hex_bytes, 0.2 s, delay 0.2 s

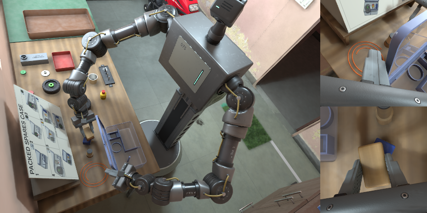R -118 1110 505, 29 87 -41, -82 0 -58, 39. L 17 997 271, -74 58 35, 42 0 91, 0. Base. Camera 1169, 21 81 55, 97 -26 0

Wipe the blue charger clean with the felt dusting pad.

873877844800800800BD1800800800800800800FED800800800
